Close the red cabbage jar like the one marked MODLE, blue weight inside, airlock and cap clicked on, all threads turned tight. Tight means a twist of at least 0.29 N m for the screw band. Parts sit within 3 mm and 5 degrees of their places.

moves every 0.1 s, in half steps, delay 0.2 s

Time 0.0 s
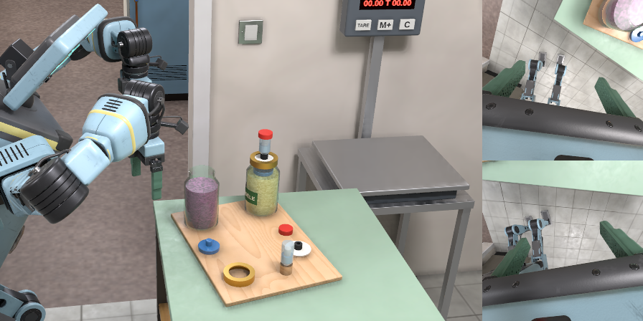C527 R453705604500600500550500413110e420671538 L438704688500600500548500413110e387666745

hold
B504499506
B514498521
B527496538
B537495551
B540495557
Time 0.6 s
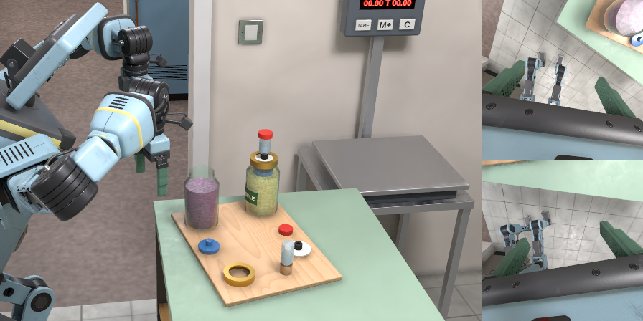C527 R460705613501600500555500416110e432671545 L440703696501600500554500416110e387666750

B537495553
B528496541
B515497523
hold
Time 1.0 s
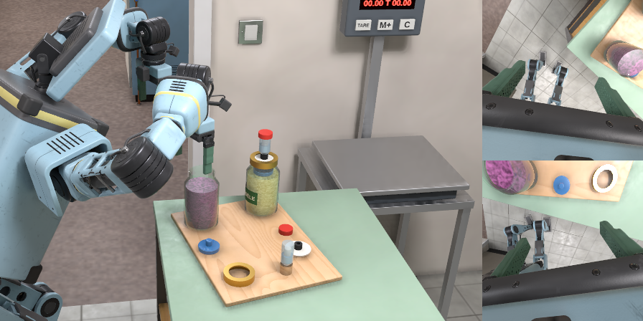C527 R479706638500600500566500425110e457671563 L447704717500600500565500424110e386666760

hold
hold
hold
hold
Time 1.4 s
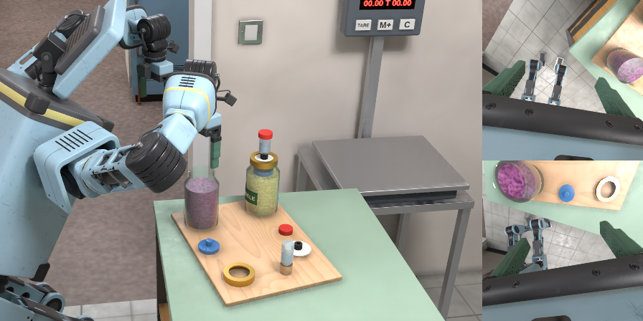C527 R481705641500600500568500427110e464671569 L447703719501600500567500426110e385666763

hold
hold
R504526500500486500460
R510554501500470500460
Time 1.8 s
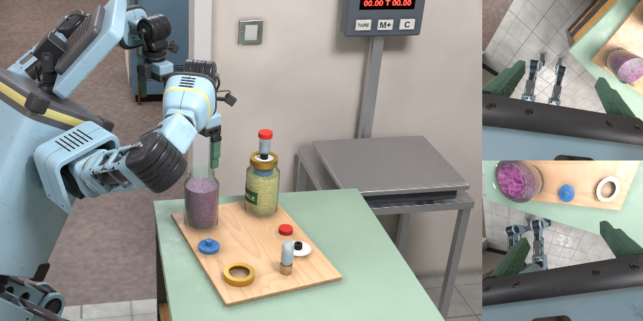C527 R481706641500600500568500427110e464671569 L447704720500600500567500426110e385666763

R512572499500444500460
R512580499500420500460
R512582499500410500460
R512582499500408500474
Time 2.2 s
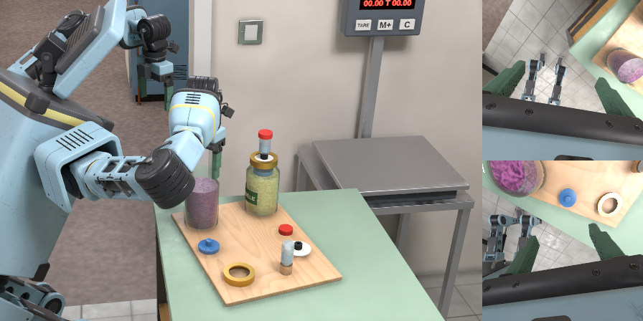C527 R483718641500600500588500452072e468680568 L447704720500600500567500426110e385666763

R514582500500406500500
R514584502500404500500
R512582501500404498500
R510582499500408498500
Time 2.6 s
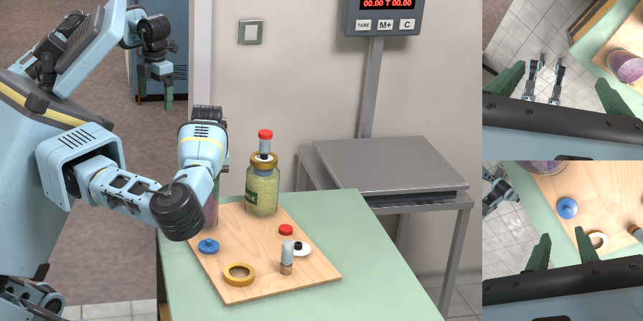C527 R486736641500600500598500521039e475699568 L447704720500600500567500426110e385666763

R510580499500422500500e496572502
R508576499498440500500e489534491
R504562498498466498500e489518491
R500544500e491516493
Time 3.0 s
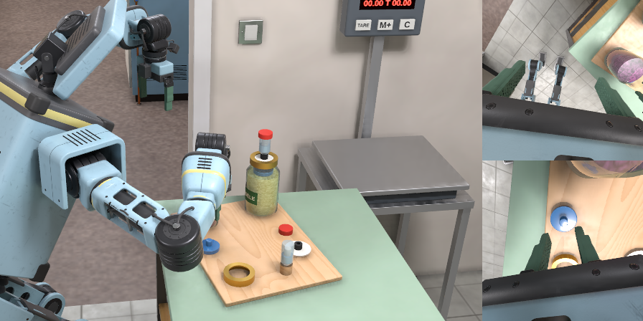C527 R489754641499600500566500575039e476719568 L447704720500600500567500426110e385667763

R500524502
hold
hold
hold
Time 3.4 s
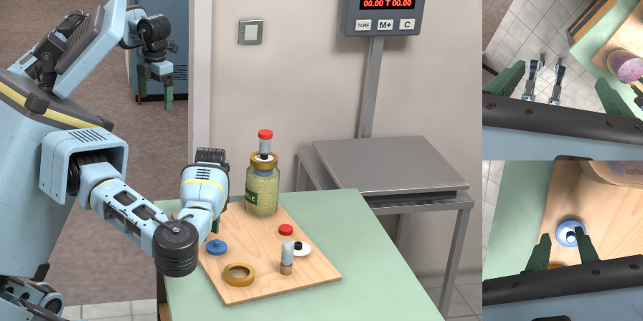C527 R489762641500600500559500581039e474722567 L447704720500600500567500426110e385666763

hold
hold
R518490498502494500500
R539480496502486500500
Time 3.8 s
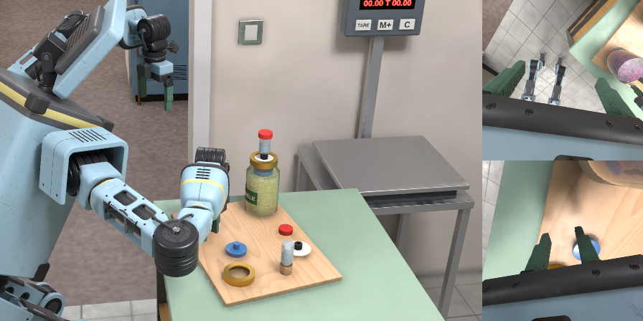C527 R489762641500600500559500581039e474722567 L447704720500600500567500426110e385666763

R549484493500482502500
R549494493500480500500
R528512497500484500500
R510524499500490500500
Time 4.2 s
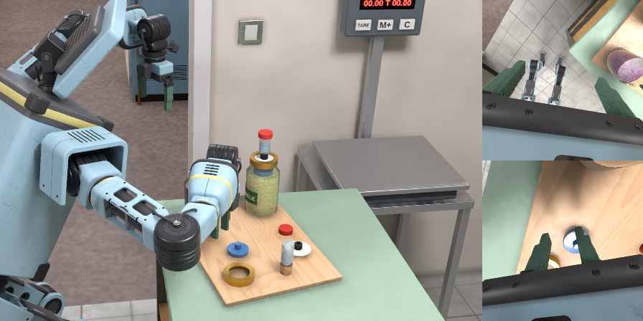C527 R498759640500600501548500588039e475717567 L447704720500600500567500426110e385666763

R502518500500494500500
hold
hold
R500500500
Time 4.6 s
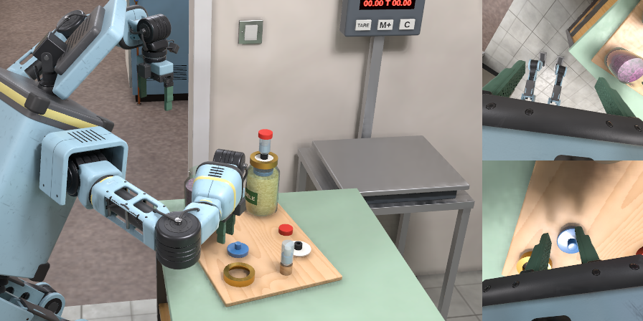C527 R500763640499600501543500590039e475717567 L447704720500600500567500426110e385666763

R502498500
R514488498500498498500
R529478495498494498500
R537482494498492500500
R539494496500490500500
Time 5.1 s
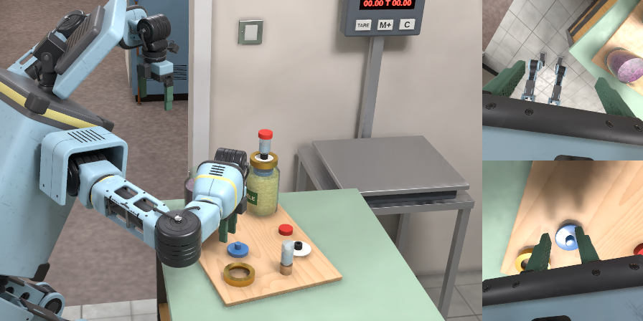C527 R502761640500600501542499591039e475716568 L447704720500600500567500426110e385666763

R525512497500492500500
R508524499500496500500
R502518500500498498500
hold
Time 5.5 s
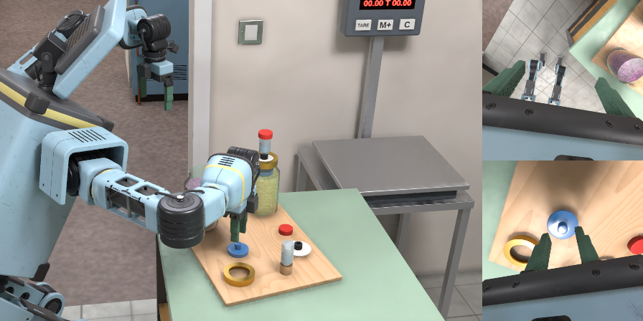C527 R508761639500600500536500593039e477705569 L447704720500600500567500426110e385666763

hold
hold
R498516500
R498530500
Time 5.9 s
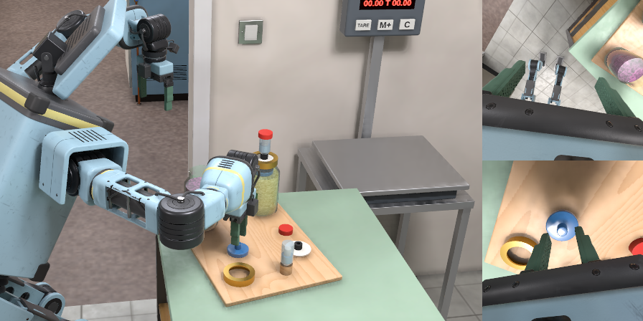C527 R508763639501600500536500593039e477706569 L447704720500600500567500426110e385666763

R500528498
R500518500500500500462
R500510500
R500504500
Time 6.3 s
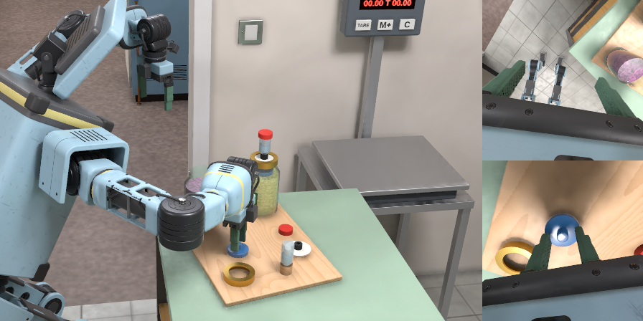C527 R508768639501600500536500593039e477707569 L447704720500600500567500426110e385666763

hold
hold
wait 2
R500476500
R500450500
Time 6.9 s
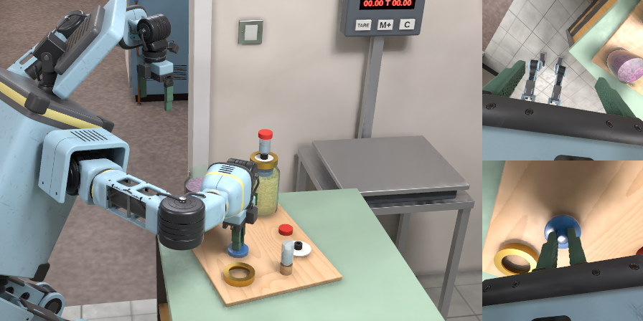C527 R508768639501600500536500593017e477706569 L447704720500600500567500426110e385666763

R500424502
R500410502
R497402506
R493402511500500502500
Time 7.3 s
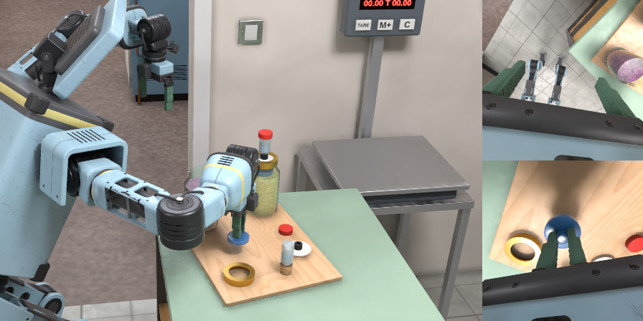C527 R508753639501600500536500593017e476703569 L447704720500600500567500426110e385666763

R481408524
R472416539
R462428552502500500500
R455440561
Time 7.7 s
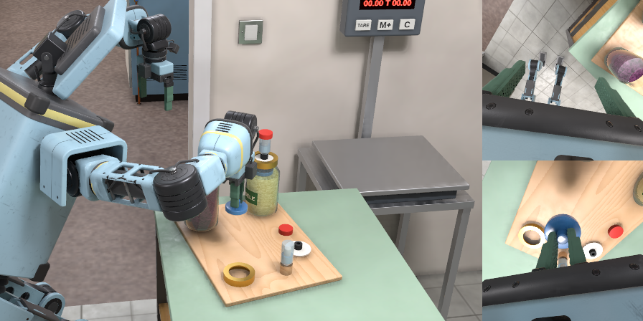C527 R505735643500600500536500593017e476690571 L447704719500600500567500426110e385666763

R450450567
R448458573
R446462574
R446468573
